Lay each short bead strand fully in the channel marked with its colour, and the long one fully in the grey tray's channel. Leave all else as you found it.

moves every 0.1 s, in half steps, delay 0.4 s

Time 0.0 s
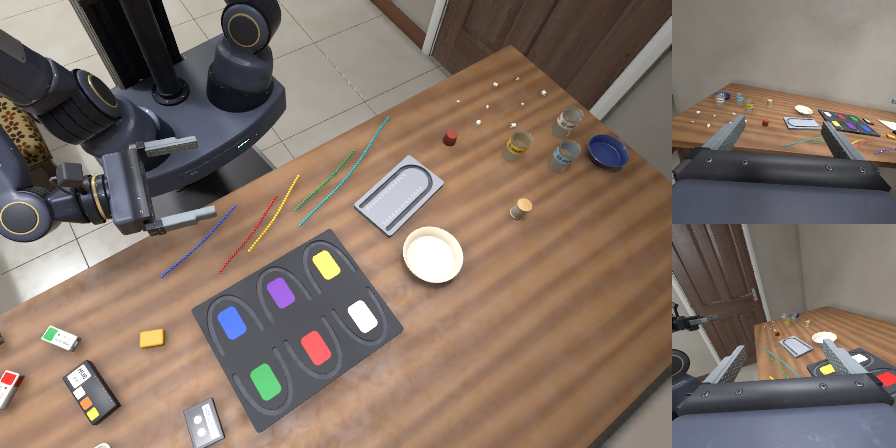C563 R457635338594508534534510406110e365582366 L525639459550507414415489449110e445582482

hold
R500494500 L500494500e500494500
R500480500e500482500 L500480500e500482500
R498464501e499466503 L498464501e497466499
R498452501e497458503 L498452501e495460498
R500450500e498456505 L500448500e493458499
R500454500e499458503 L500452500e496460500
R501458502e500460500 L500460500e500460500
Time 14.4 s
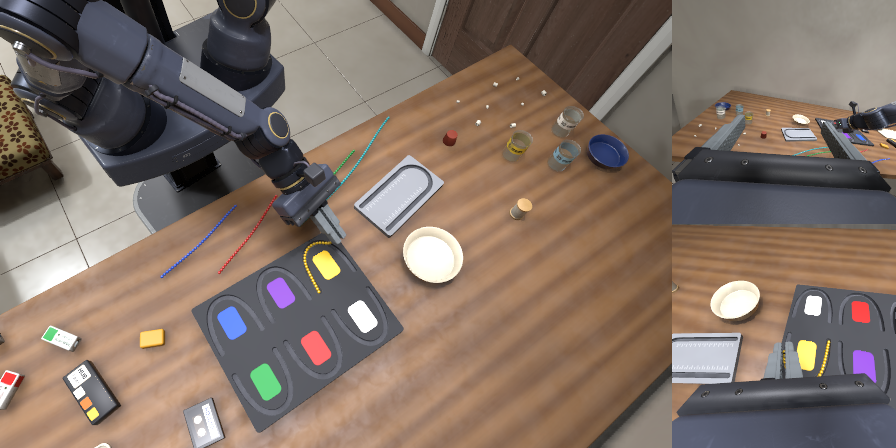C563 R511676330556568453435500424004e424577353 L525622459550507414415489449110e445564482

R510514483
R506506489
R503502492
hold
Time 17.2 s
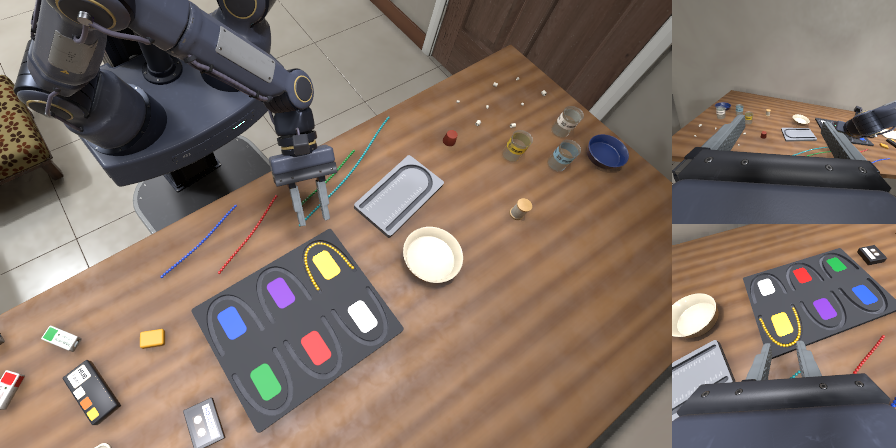C563 R496676342518568429403501475035e434578367 L525622459550507414415489449110e445564482

R465522531501526502500
R482514514500514500500
R492508506500506500500
hold
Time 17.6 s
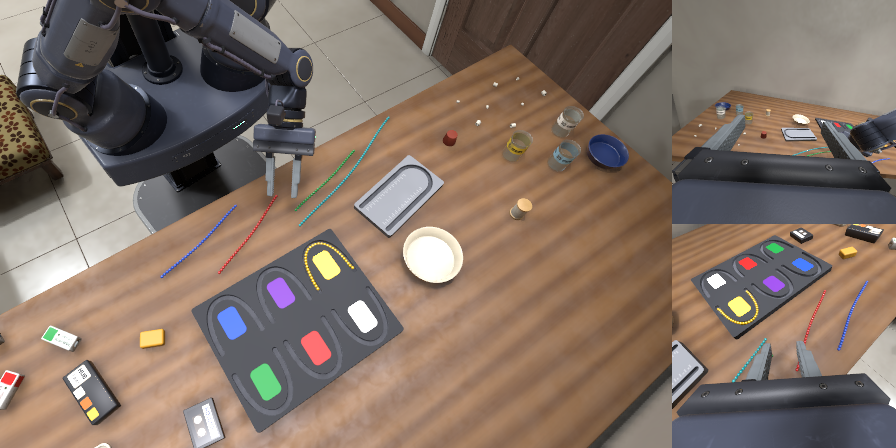C563 R481679356493568427400500510035e439579376 L525622459550507414415488449110e445564481

R498500501500502500500
R498500501
hold
hold
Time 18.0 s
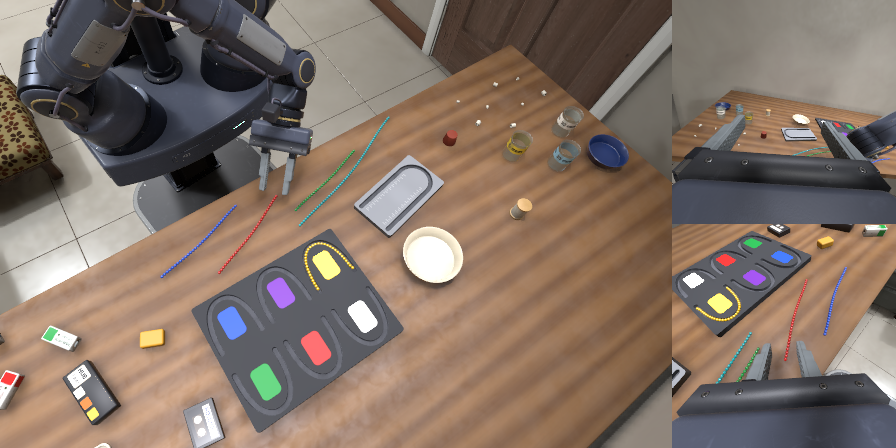C563 R477682359486568428402500519035e442582379 L525622459550507414415489449110e445564481

hold
hold
hold
R497500497
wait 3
R499502498500500500483
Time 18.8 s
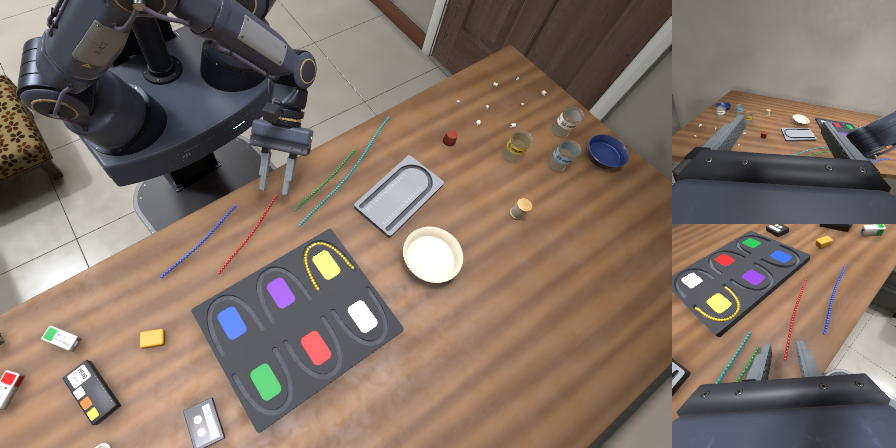C563 R477682359485568428402500520035e442582379 L525622459550507414415488449110e445564482

R497506499
R497514499
R497522499
R497524499
R497520499
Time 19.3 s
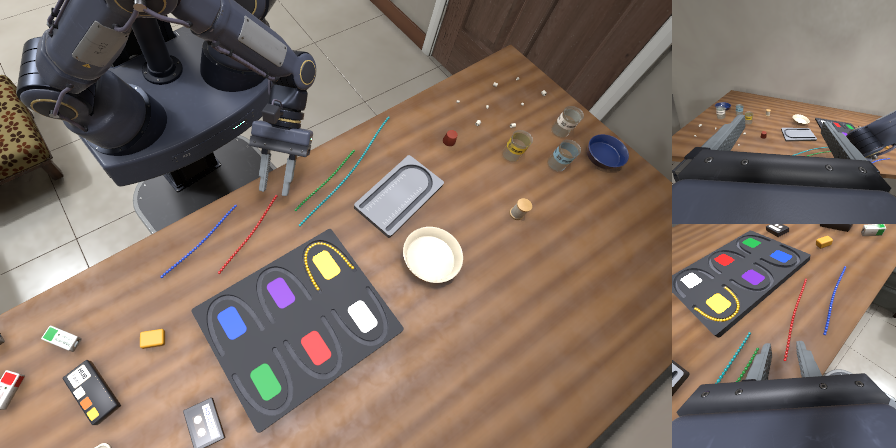C563 R477683359485568428402500520035e442582379 L525622459550507414415488449110e445564482

R497512499
hold
R499500498
R497500499500500500482
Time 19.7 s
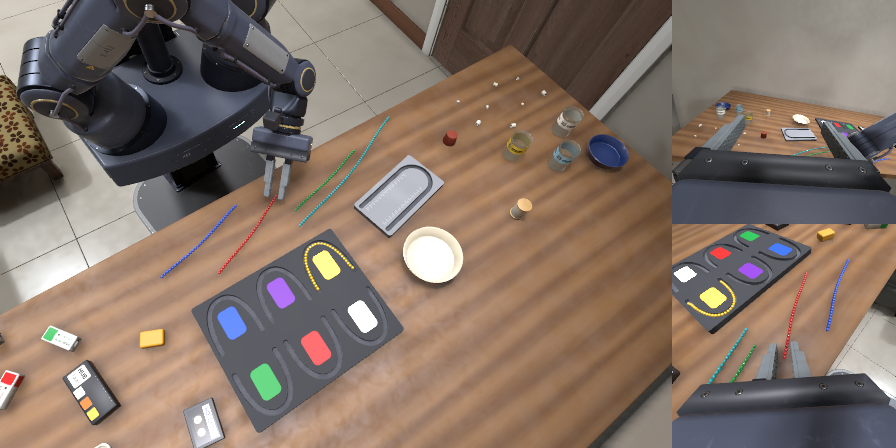C563 R477687359485567428402500520018e445585379 L525622459550507414415488449110e445564481

R498500501
hold
hold
hold
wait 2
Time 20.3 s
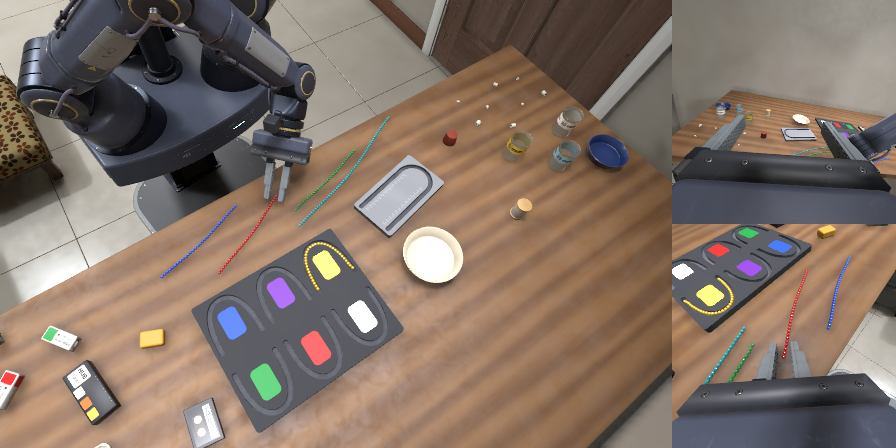C563 R477689359485567428402500520018e446586379 L525622459550507414415488449110e445564482

hold
R497490499502500499500
R497478499505498498500
R497460499512498497500
R499444498520498496500
R499428498524496496500
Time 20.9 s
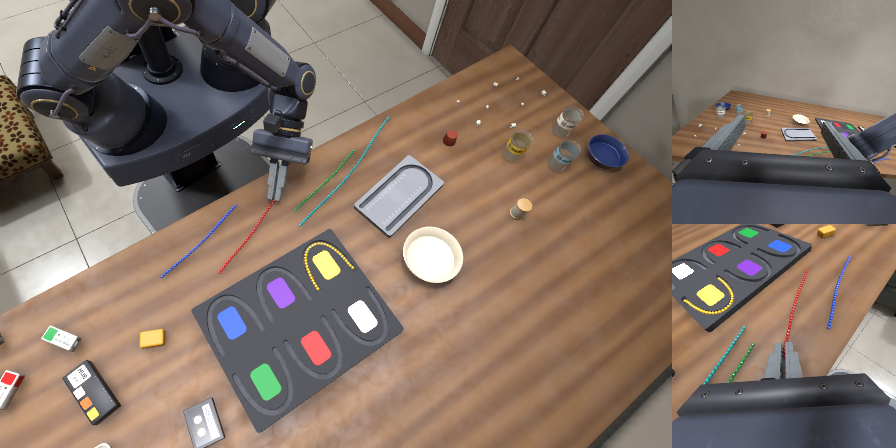C563 R477689359485567428402500520004e446586379 L525622459550507414415488449110e445564482

R497416499523494497500
R497408499514494498500
R497404499506494499500
R497404499502492499500
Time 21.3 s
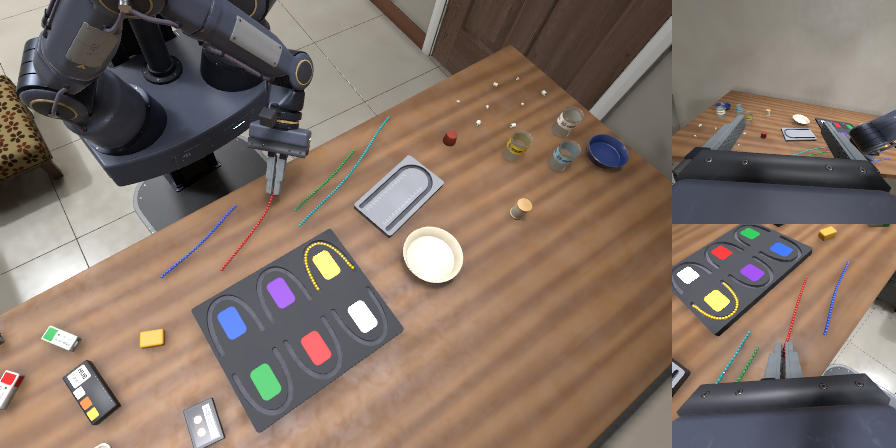C563 R477681359488574434402500518004e438579374 L525622459550507414415488449110e445564481

R500408500500492500500
R499424498500492500500
R498434496500490500500
R497450488498490501500
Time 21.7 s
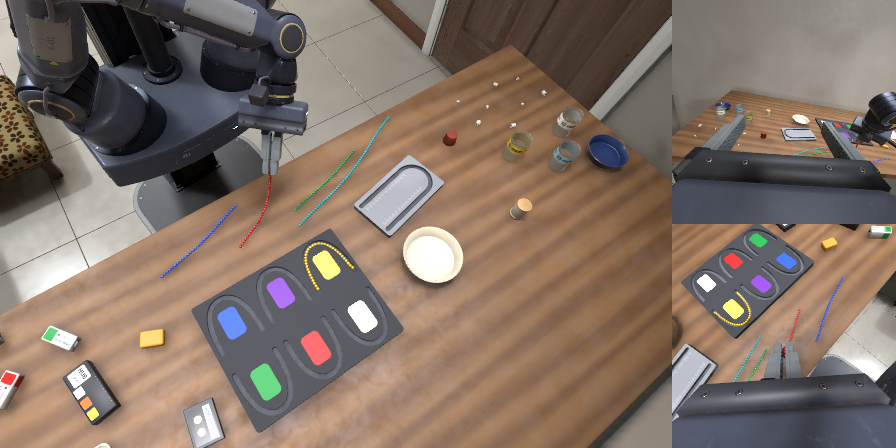C563 R477661358492581443401500514004e421570369 L525622459550507414415489449110e445564482

R498464481498490501500
R501478467500490500500
R501484452500490500500
R501488432500490500500
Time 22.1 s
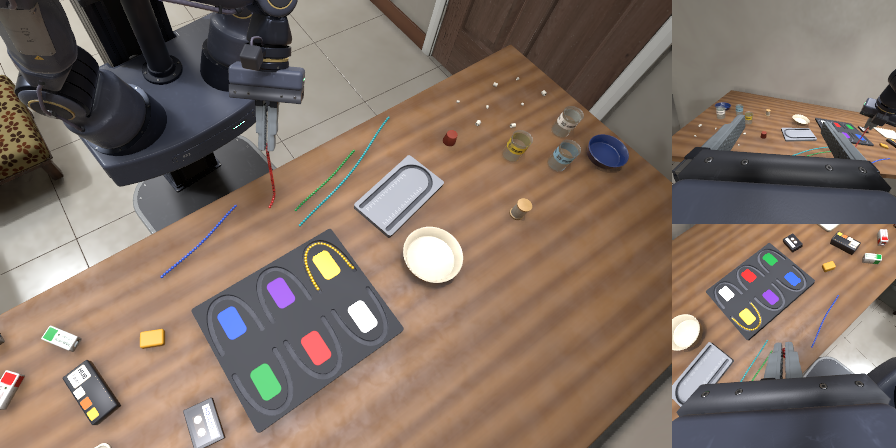C563 R477644358496582443400500507004e411566369 L525622459550507414415488449110e445564482

R502492416499490498500
R502496401499490498500
R502498390500490500500
R502498381500490500500
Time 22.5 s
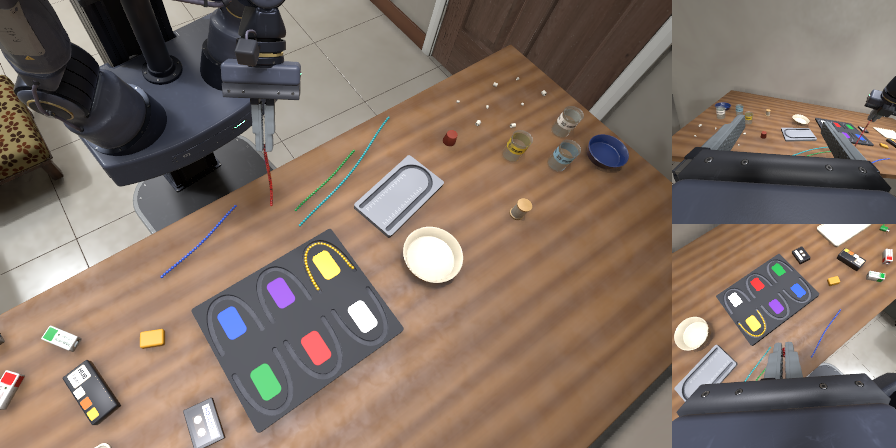C563 R477638351500582442400499499004e406565366 L525622459550507414415489449110e445564482

R503498383499490498500
R503498392499490498500
R502500405499492498500
R501500428499494498500
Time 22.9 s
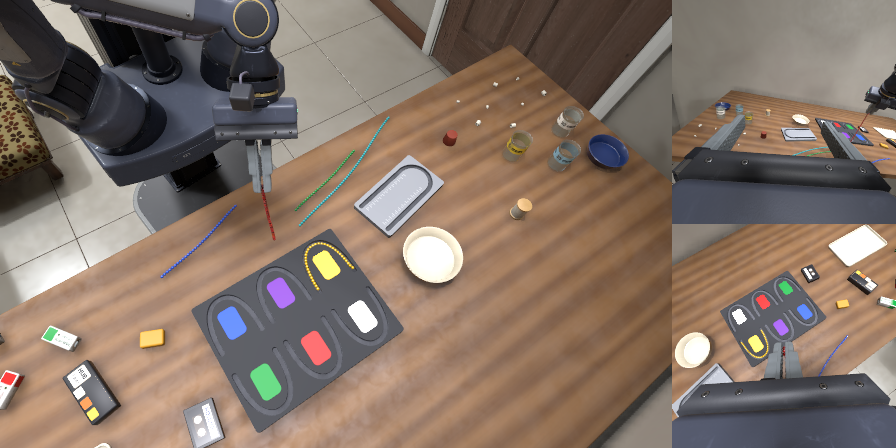C563 R478637330504582442400499491004e401565360 L525622459550507414415489449110e445564482

R501498443500494500500
R500498461
R499498474497496499500
R499498487
